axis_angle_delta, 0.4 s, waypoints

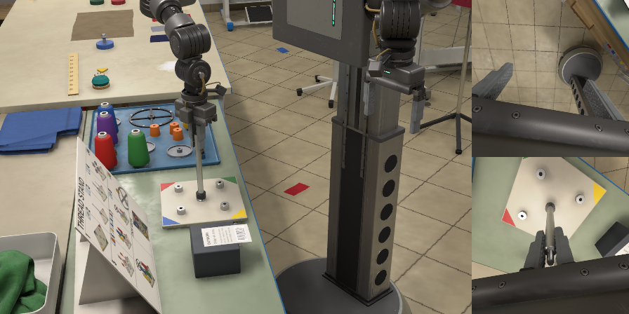R 496 -60 192, 0 0 -100, -22 98 0, 15. L 367 478 412, 0 0 -100, 0 -100 0, 110. Base. Camera 1360 1268 984, -53 -71 -47, -79 61 -3

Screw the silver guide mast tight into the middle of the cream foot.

right position: 0.0 0.0 0.0; gripper: 2.6
left position: 0.0 0.0 0.0
base: 0.0 0.0 0.0
